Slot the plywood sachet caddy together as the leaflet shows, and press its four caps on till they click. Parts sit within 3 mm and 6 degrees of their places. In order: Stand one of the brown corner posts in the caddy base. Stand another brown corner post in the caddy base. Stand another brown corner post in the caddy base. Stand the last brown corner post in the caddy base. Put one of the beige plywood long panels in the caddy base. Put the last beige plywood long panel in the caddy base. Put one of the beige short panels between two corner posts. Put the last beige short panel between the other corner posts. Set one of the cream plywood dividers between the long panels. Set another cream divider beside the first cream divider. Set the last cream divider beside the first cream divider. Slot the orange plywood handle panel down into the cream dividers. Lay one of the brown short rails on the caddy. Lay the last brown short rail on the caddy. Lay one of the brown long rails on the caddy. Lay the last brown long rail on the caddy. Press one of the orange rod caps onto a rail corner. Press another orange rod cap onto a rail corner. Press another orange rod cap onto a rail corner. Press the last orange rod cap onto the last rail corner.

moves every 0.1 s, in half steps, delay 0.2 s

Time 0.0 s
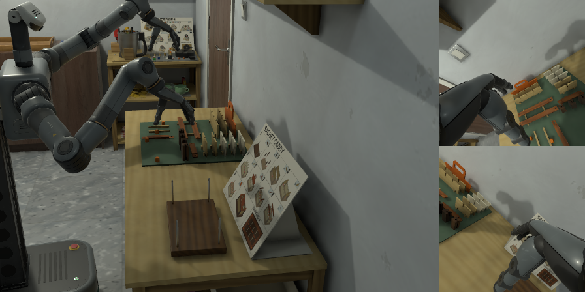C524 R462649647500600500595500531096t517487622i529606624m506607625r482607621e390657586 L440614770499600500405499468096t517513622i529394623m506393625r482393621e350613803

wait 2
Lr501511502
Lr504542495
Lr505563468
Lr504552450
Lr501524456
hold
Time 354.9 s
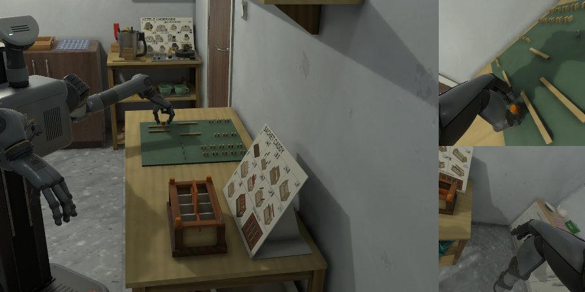C524 R405649498500600500588500452096t517487622i529606623m506607625r482607621e312657508 L433710804499600501401499483032t517477624i526429625m506429625r487459566e351674736

L498500499t500494500i500505500m500505500
hold
L500500500t500494500i499505500m500505500
Lt500495500i499506500m500506500
Lt500495500m500505500
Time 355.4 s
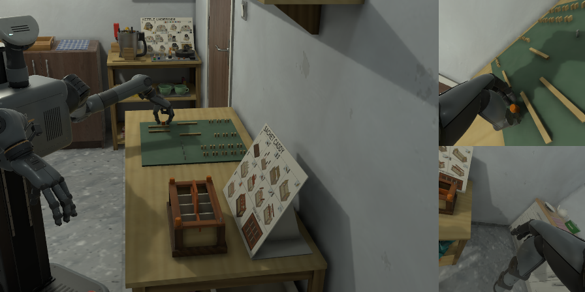C524 R405649498500600500588500452096t517487622i529606623m506607625r482607621e312657508 L433710804499600501402499483023t517473624i525433625m506433625r487459566e351674736

Lt500495500i499506500m500506500
Lt500495500i499506500m500506500
Lt500500499i500501500m500506500
Lt501494498i500503499m500502499
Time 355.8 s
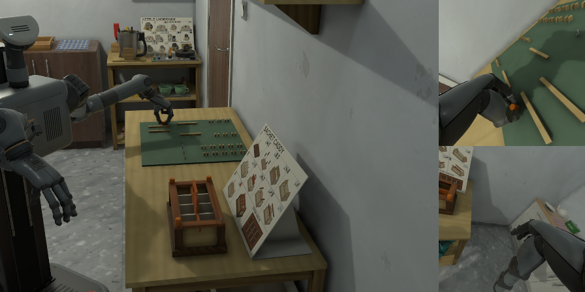C524 R405649498500600500588500452096t517487622i529606623m506607625r482607621e312657508 L433710804499600501402499483012t517468624i525439625m506439625r487459566e351674736

Lt501488496i500504498m500502497r500500497
hold
Lt501490497i500505498m500503498r500500497
L500492500r500500497
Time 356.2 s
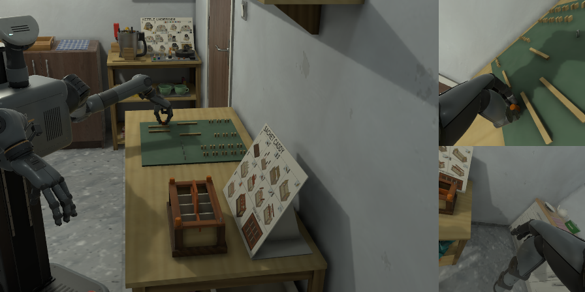C524 R405649498500600500588500452096t517487622i529606623m506607625r482607621e312657508 L433710804499600501402499483010t517467623i525440625m506441624r487459565e351674736

L500480500m500505499r500500497
L503464492r500500497
L508450482i499506498m500505498r500500497
L521440461500504500500t501490498
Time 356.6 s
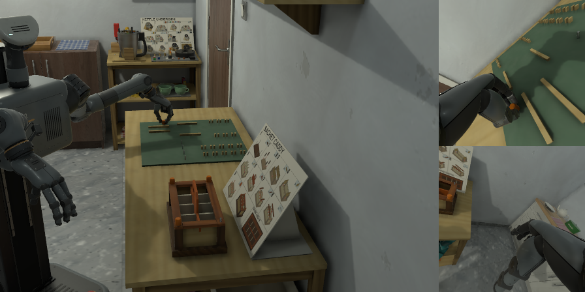C524 R405649498500600500588500452096t517487622i529606623m506607625r482607621e312657508 L433707803499600501402499483010t517466623i525439625m506440625r487459561e351673736

L538438430500510500500r500499497
L548442406500516500500t501489497i499506498
L552450393500520500500t501488496i499507498m500505498
L552458387498522499500t502487496r500499499
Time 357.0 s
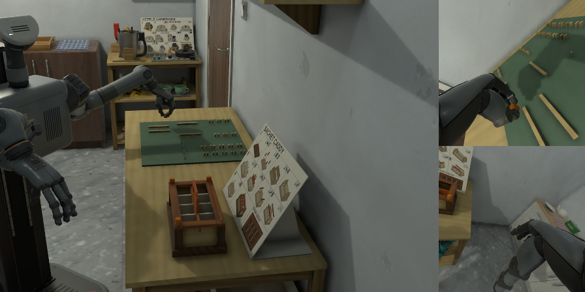C524 R405649498500600500588500452096t517487622i529606623m506607625r482607621e312657508 L439695792499600502401499488010t517466624i525440625m506441624r487459558e350672737

L553464385498526499500
L551470384498528499500
L552472382498528499500e524494510
L550474382498528499500
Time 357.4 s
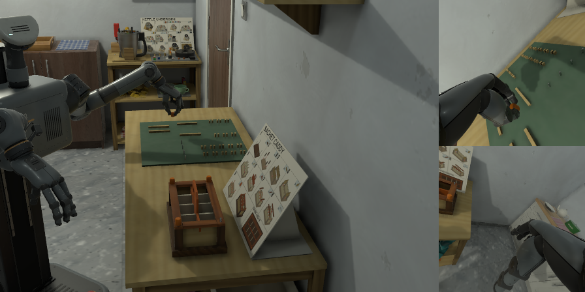C524 R405649498500600500588500452096t517487622i529606623m506607625r482607621e312657508 L451686767499600502400499505009t517466623i525440625m506441624r486458557e353673737

L548474381498530499500
L547476378498530499500
L545478378498530499500
L544480380498532499500
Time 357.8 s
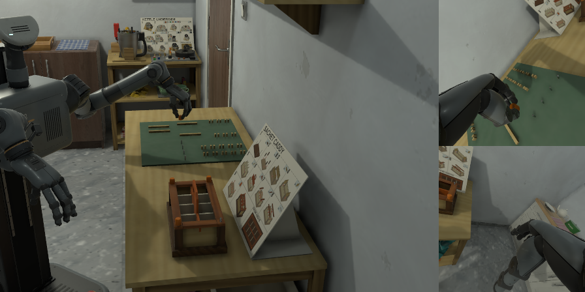C524 R405649498500600500588500452096t517487622i529606623m506607625r482607621e312657508 L461681741500600501404499527009t517466623i525440625m506441624r486458556e361671740

L542480379498532499500
L541480377498530499500
L541482377498528499500
L541484377498528499500
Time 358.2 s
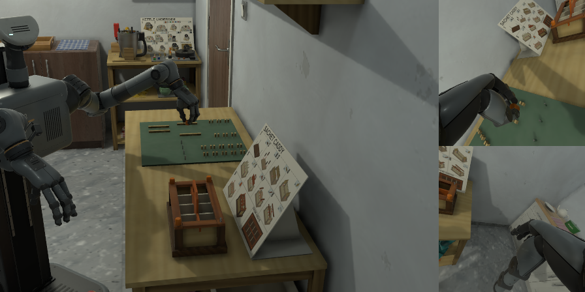C524 R405649498500600500588500452096t517487622i529606623m506607625r482607621e312657508 L471677715500600501413499549009t517466623i525440625m506441624r486458556e375668741

L539484376498528499500e578462499
L537484375498526499500
L535484375498524499500
L536486373499522497500
